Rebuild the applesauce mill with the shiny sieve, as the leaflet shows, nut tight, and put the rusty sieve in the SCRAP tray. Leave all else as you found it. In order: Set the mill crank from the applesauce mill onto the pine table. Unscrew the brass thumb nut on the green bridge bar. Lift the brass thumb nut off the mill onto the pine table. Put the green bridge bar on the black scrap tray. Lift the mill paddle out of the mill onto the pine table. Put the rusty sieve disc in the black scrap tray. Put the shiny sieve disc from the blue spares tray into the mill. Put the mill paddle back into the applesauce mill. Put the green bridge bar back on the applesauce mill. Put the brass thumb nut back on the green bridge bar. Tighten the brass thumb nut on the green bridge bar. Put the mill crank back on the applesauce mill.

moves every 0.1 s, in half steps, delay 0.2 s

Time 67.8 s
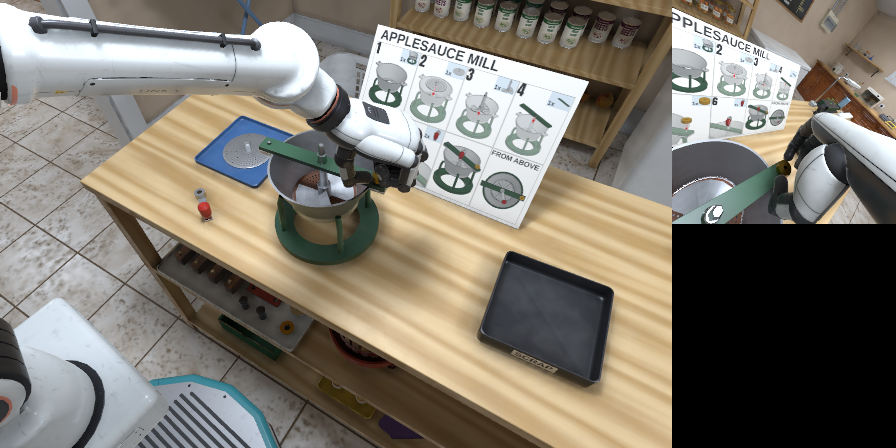C553 R513637375503600502600497509015t524541655i525592656m509562605r486557594l470555584e401540306

R498498500496588497500
R498500502496588499500
R498502502498586502500
R496502501498582502500
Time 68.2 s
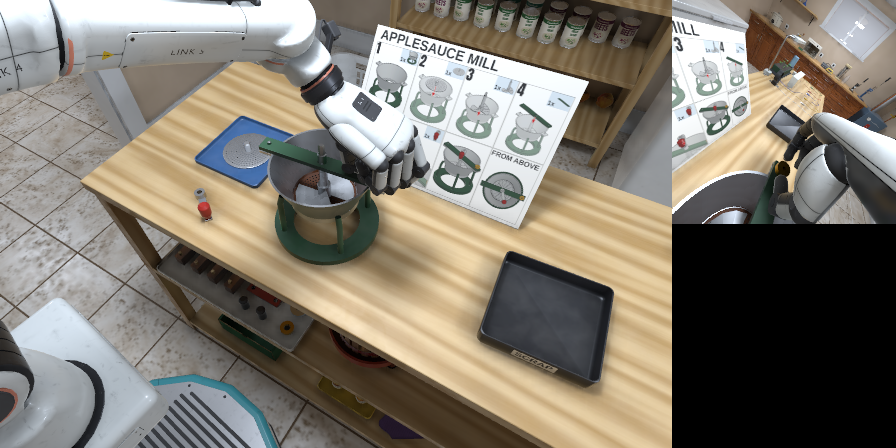C553 R513637374504600499586496449015t524541655i525592656m509562605r486557594l470555584e408545318

R496502499498578502500
R498502500497572504500
R498504500497566504500
R498504500500560502500
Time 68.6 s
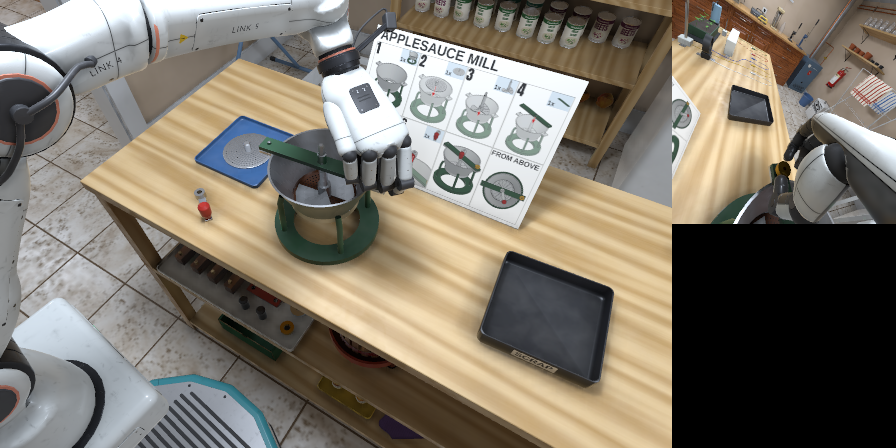C553 R512637375503600497540496408015t524541655i525592656m509562605r486557594l470555584e421557332

R498504502500546502500
R498504500500522502500
R498504500500506502500
hold
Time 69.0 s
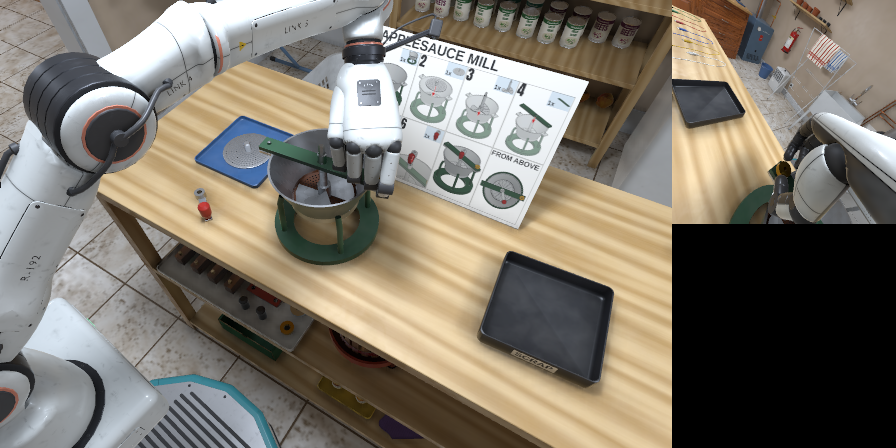C553 R512637375501600496497496400015t524541655i525592656m509562605r486557594l470555584e432572340

hold
R498498498500496500500t500505500i500496501
R498498500500492500500i501491501
R498498500500492500500i500495500
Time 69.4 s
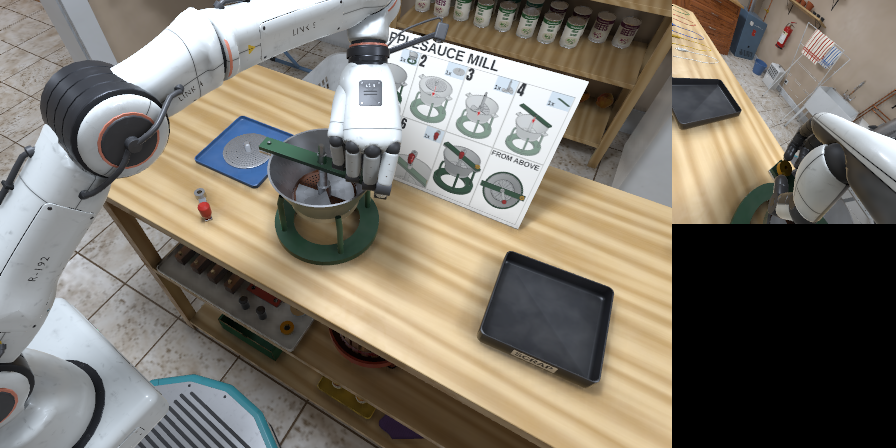C553 R512638375500600496495496400015t524541655i525592656m509562605r486557594l470555584e433573341

R498498498500490500500t500498499i500499499
R498498498500488500500t501503498i501495497m500500498r500500498l500500499
R498498498500486500500t501509496i502490495m500500495r500500496l500500496
R498498500502482500500t501513495i502486494r500500496l501501496
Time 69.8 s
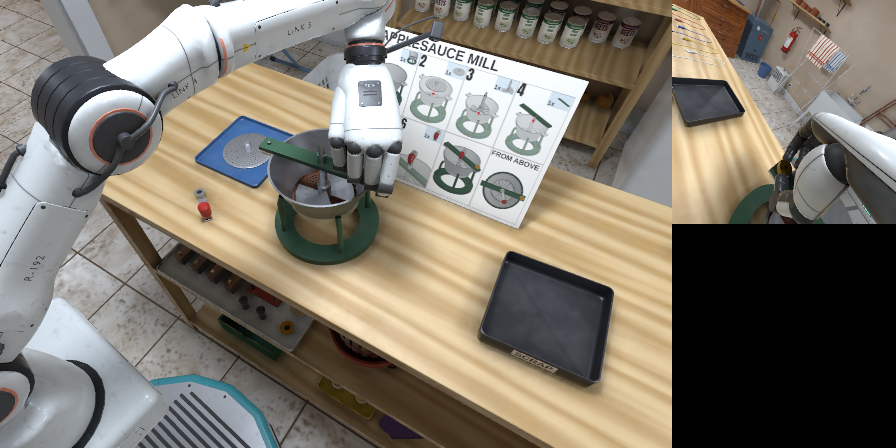C553 R512638375500600496501496400010t524544655i525588657m509562605r486557594l470555584e432571340

R498496500502472498500m500500495r500500496l501501496
R500496498500454498500t501512496i503486494m500500496r499500496l501501496
R500496498500438500500m500500496r499500496
R500494498500428500500m500500496r500501496l500501497
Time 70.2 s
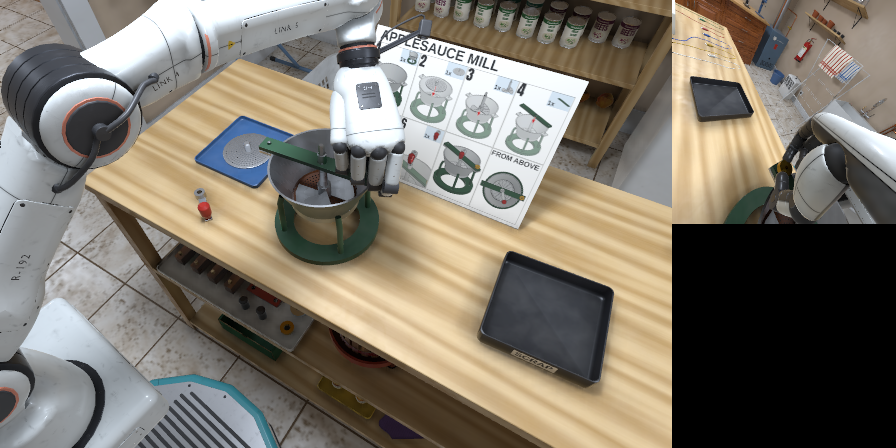C553 R512638375500600496516496401007t525546654i525586656m509562600r486557589l470556580e428566337

R500496498500424498500t502512495m500500496r500501496l500501497
R500496498502422498500m500500496r500501496l500501497
R500496498502422498500m500501496r500501496l500501497
R500496498502422498500
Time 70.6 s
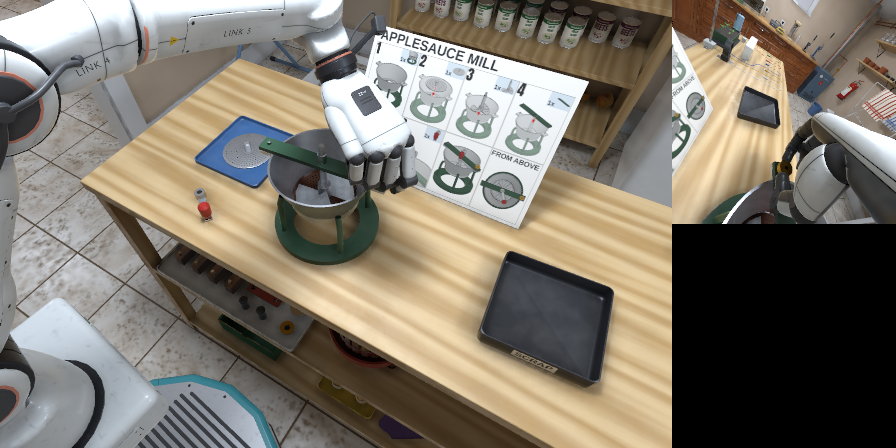C553 R512638375502600496564496423007t524546654i526586656m509562594r486558584l470558576e416552327

R500496498502422498500m500502498r499502498l500501498
R500496498502422498500
R500498498502424498500
R500498500502434500500
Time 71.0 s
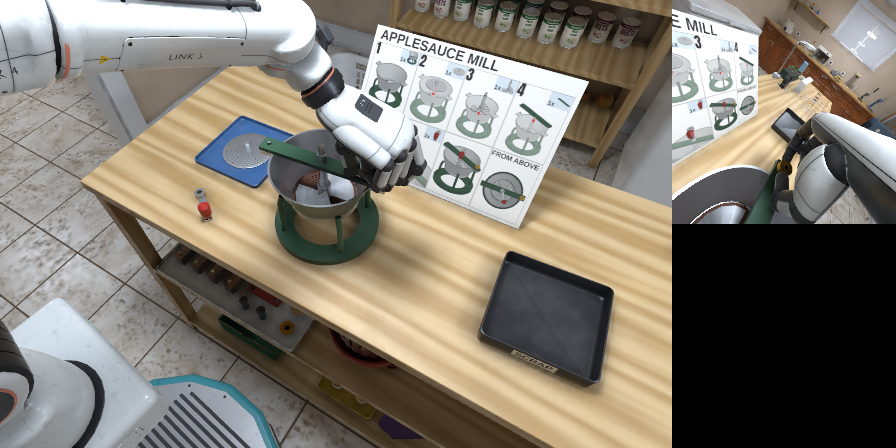C553 R513638375503600498596497472007t524546654i526586656m509563590r486559580l469559573e405543313

R500498500502450500500
R500498500502458498500
R500498500504460499500
R500498500502462500500
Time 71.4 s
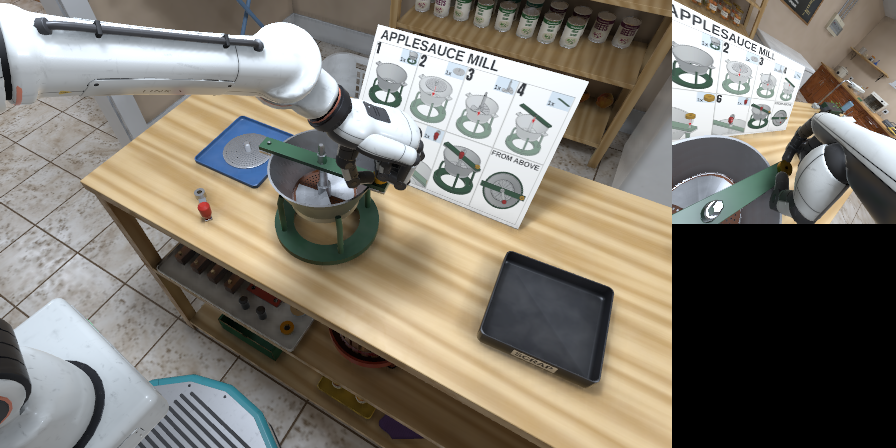C553 R513638375503600499598497521008t524546654i526586656m509564590r485560580l469559572e401540306

R500498500502464500500
R500498500502464500500
R500498498502464500500
R498498500502462502500
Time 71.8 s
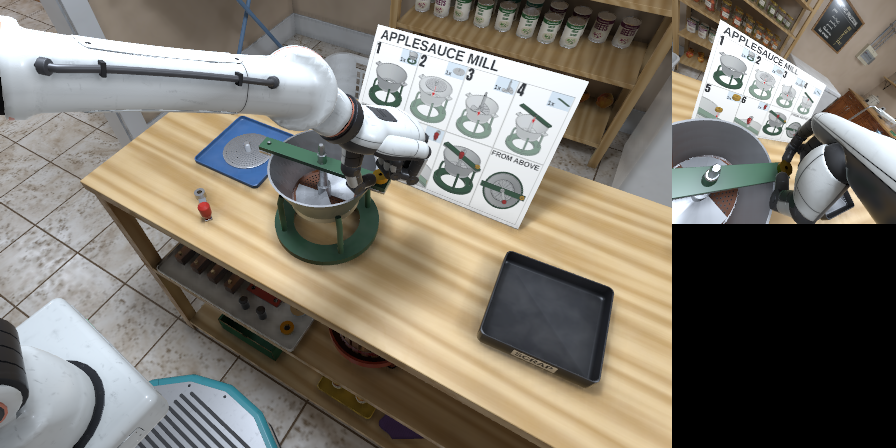C553 R513638375504600501587496549008t524546654i526586656m509564590r485560580l469559572e401540303

R498498500502460502500
R498498500502458500500
R498498500502458500500
R498498500502452502500
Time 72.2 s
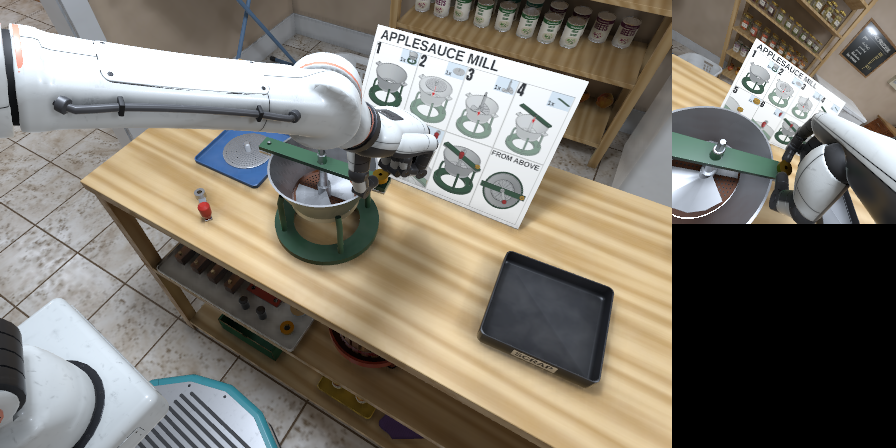C553 R513638375503600502572497569008t525546654i526586656m509564590r485560580l469559572e405541303

R498498500502444502500
R498498500500438500500
R498498500500430500500
R498498502500422502500
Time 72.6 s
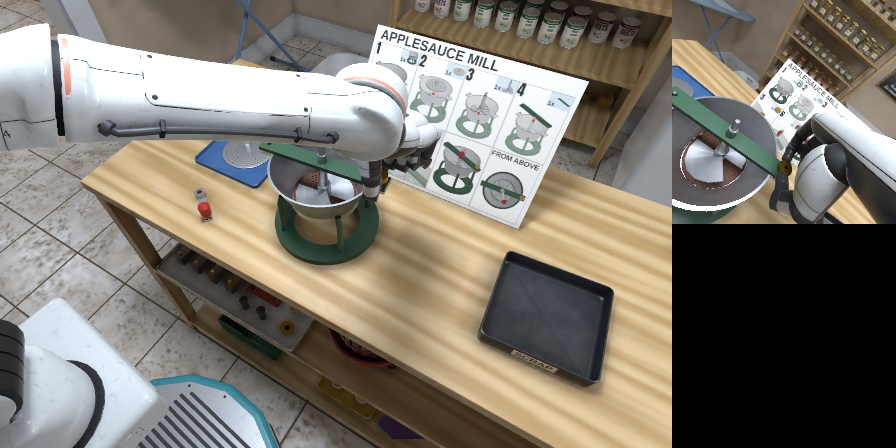C553 R514638375502600503539496592008t525546654i526586656m509564590r485560580l469559572e413544304

R498498502501420504500
R498498500499420504500
R496498499499424504500
R496500499497424504500
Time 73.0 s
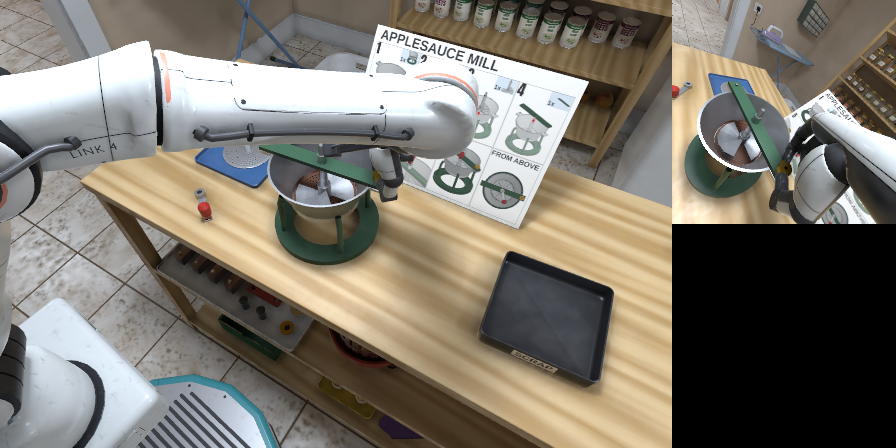C553 R514638376501600504483496598008t525545654i526585656m509564590r485560580l469559572e429553308

R496500499497432504500
R496500499497438504500
R496498499498460502500
hold
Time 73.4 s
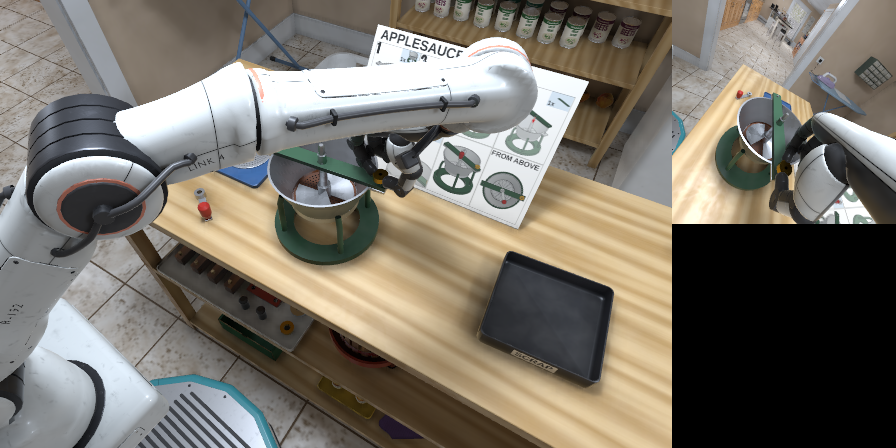C553 R513638376498600504432496574008t525545654i526586657m509564590r485560580l469559572e444568316

R496500499496498501500
hold
Rt502511496i501489495r500501499
R498498498498502500500t501505498i501495498
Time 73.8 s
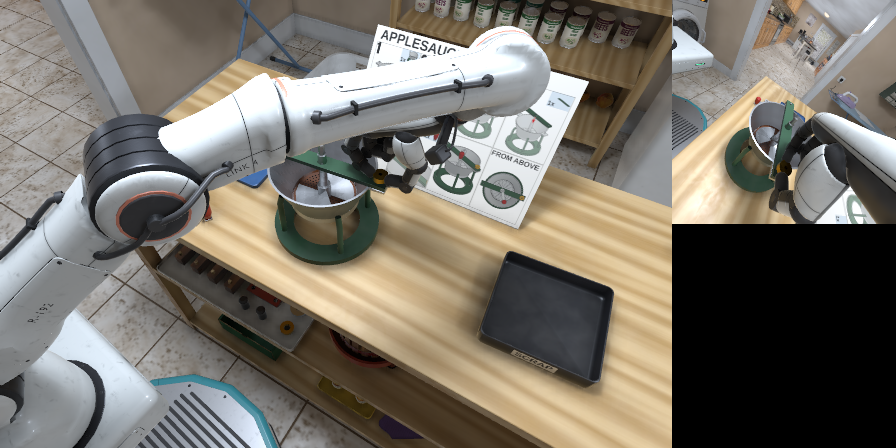C553 R513638376497600503420496561008t525545654i526585656m509564590r485560580l469559572e449575319

R498498498498506500500t500499500i501500500r500499500
R498498498500510500500i501501500r500499500
R498498498500516500500t500499500i500502500
R498496498500534500500t500498500i499502500
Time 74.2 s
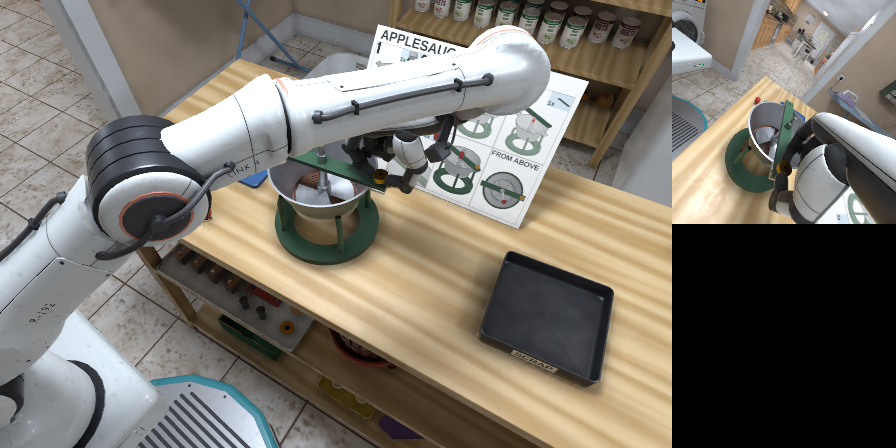C553 R513638376497600502422496562010t525544654i526586657m509564590r486560579l469559572e449575319

R498496498500554498500t500496500i499504500
R499494496501566496500t500496500
R499494496503574496500t500498500m500500501r500500501l500500501
R501496496503580496500t500501500i499502499m500499507r500500505l500499504
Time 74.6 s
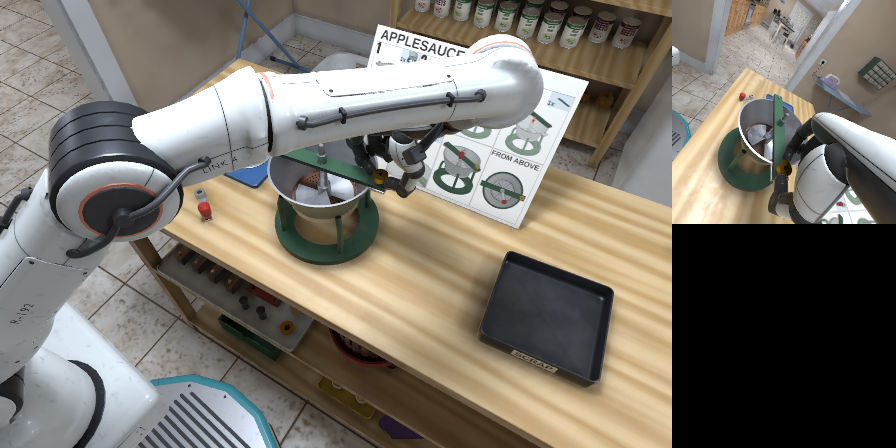C553 R513638376496600502440496580014t525541654i526589657m509564590r486560580l469559572e443567315

R499496496503584496500m500497510r500499505l501498504
R498496498501586494500i499501500m500498511r500498510l501497508
R496496497501580494500m500500508r500498507l501499503
R496496497501574494500r500499506l500500502
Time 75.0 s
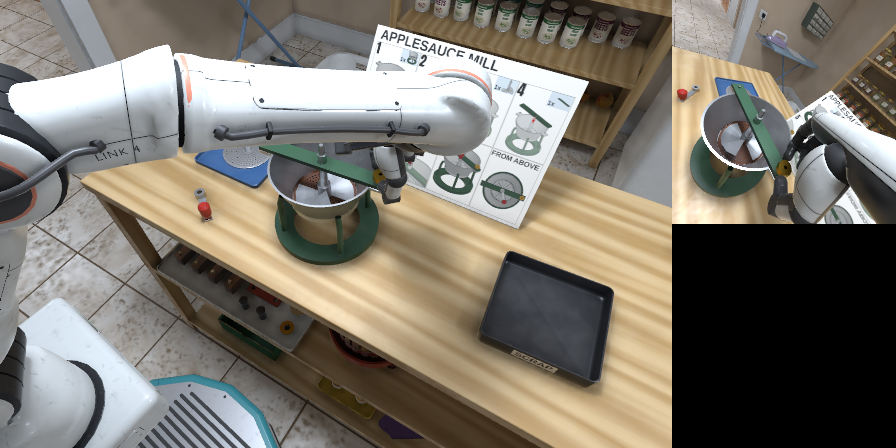C553 R514638376497600503494497600016t525540654i525592656m509562596r486559584l469558575e427552308

R497496495501566494500m499500503r500500503l501500502
R496496497501554494500r500500503
R496496497499546496500m500500501l500500502
R496496499498544498500l500500503
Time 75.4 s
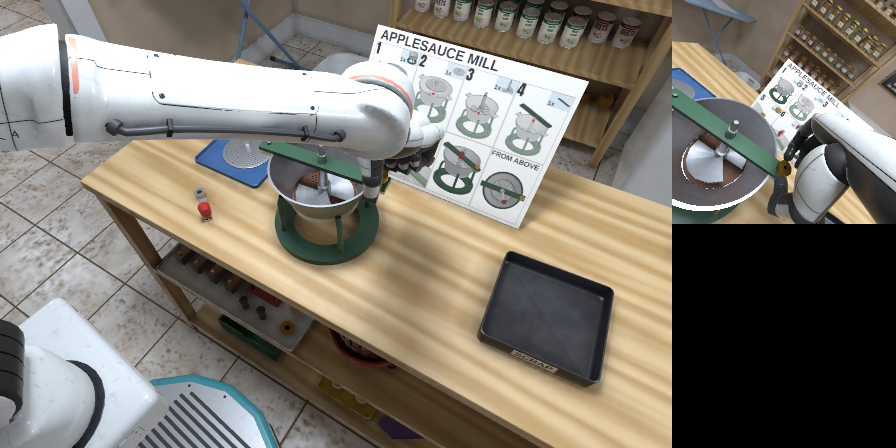C553 R514637375500600503549497587015t525541654i524593657m509562604r486557592l469556580e411543304

R498496500499542496500
R498498500499538496500
R498498500498536498500l501499501
R496498499498536498500
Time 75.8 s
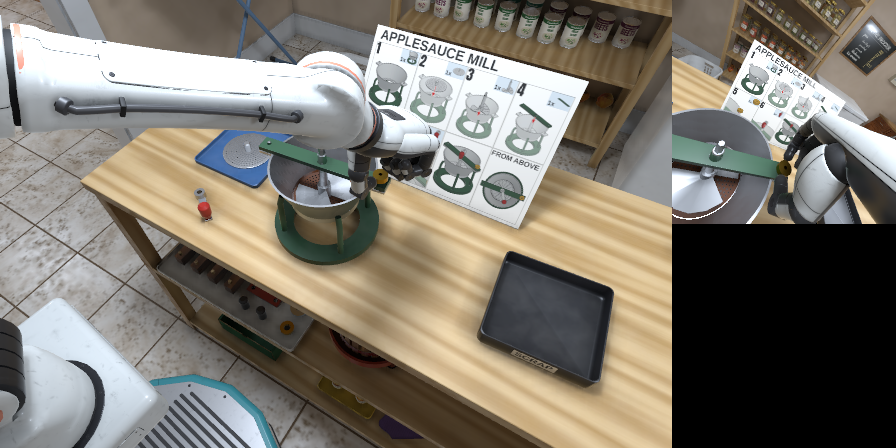C553 R513637375502600503575497566015t525541654i524593657m509562605r486557594l469556584e404541303

R498496500498536498500
R498496500498538498500
R498498500498540498500
R498498500498542498500
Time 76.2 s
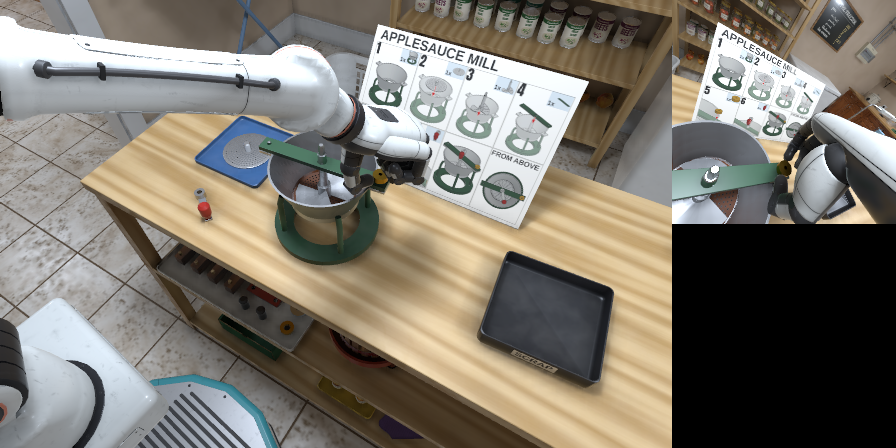C553 R513637375503600502590497543015t525541654i524593657m509562605r486557594l470555585e401540303

R498498500498544498500
R498498500498554500500
R498496500498572500500
R498498502496582499500
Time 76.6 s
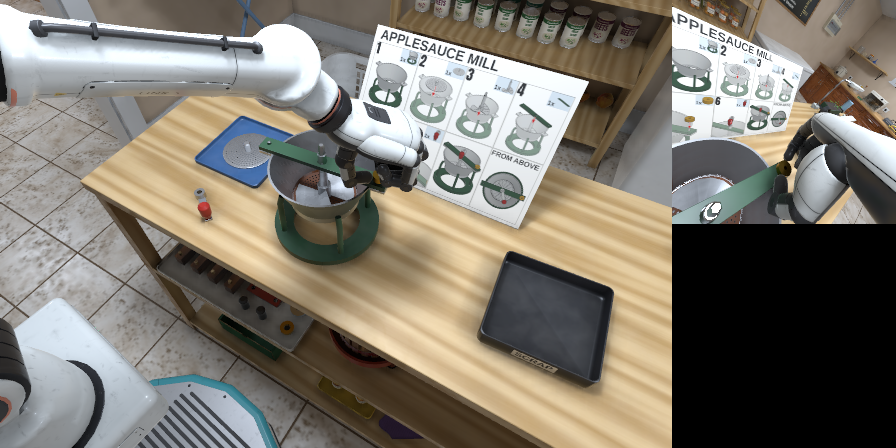C553 R513637375503600502599497516015t525541654i524593657m509562605r486557594l470555585e401540306

R498498502496588499500
R498500502496586499500
R498500502496584499500
R496502501496584501500
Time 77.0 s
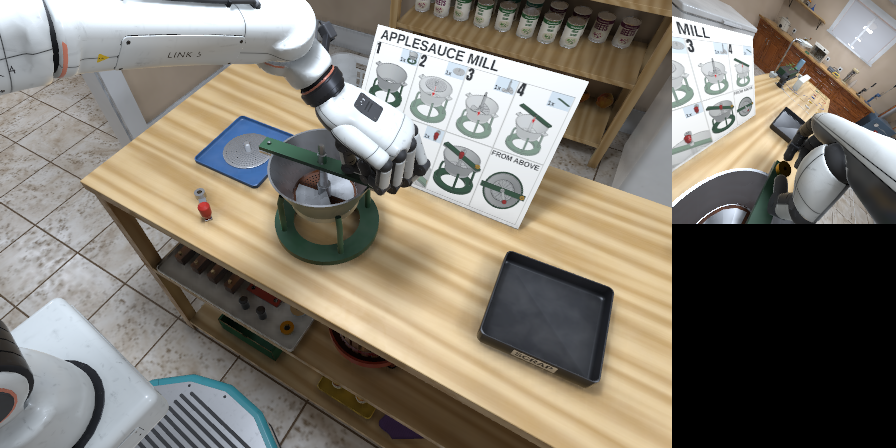C553 R513637375503600500589497454015t525541654i524593657m509562605r486557594l470555585e407545317

R498502502498578502500
R498504502498576502500
R498504500498568502500
R498504500498562502500
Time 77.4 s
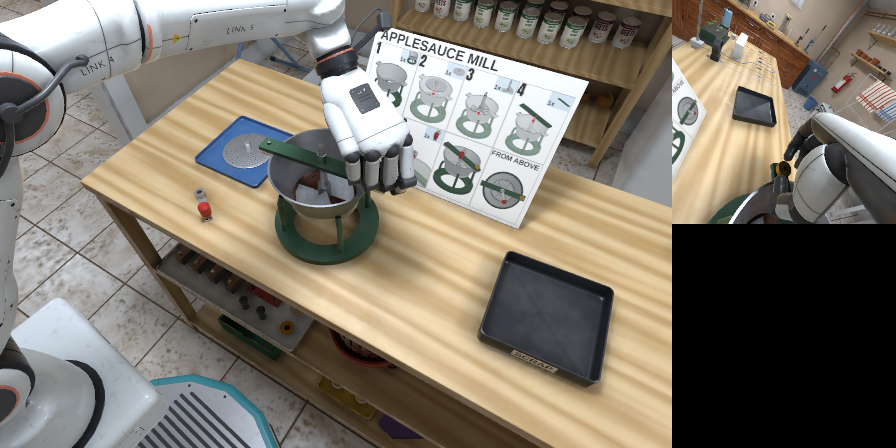C553 R512637375503600497545496411015t525541654i524593657m509562605r486557594l470555585e420556331

R498502500500554502500
R500504500500532502500
R500504498500510502500
hold
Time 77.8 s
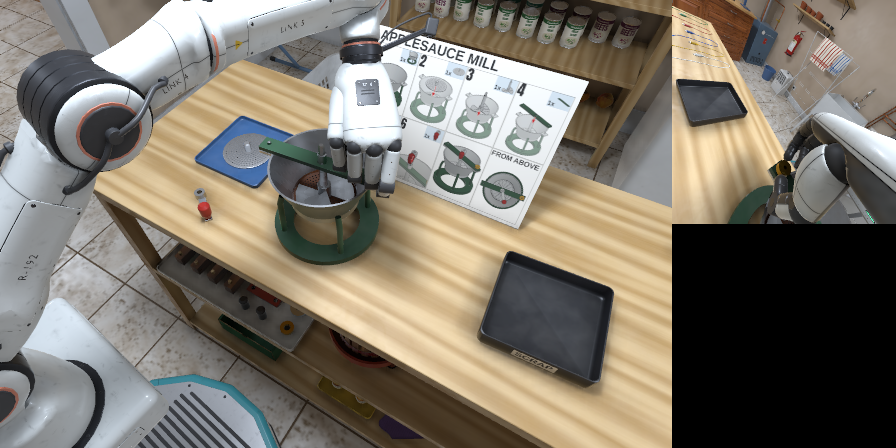C553 R512637376501600496499496400015t525541654i524593657m509562605r486557594l470555585e431571340

hold
R498498498
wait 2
R496498497
hold
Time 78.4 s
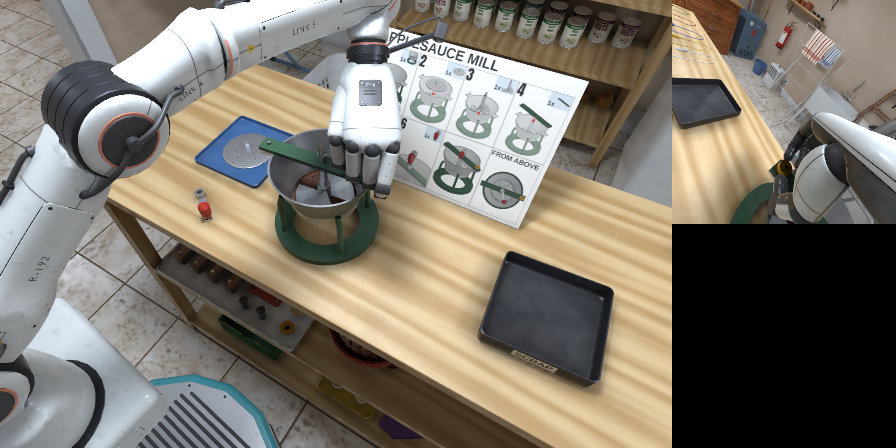C553 R512638375500600496495496400015t525541654i524593657m509562605r486557594l470555585e433574341

hold
hold
R498498500500496500500t500505500i501495500
R498498500500492500500
R498498498500492500500i501495500
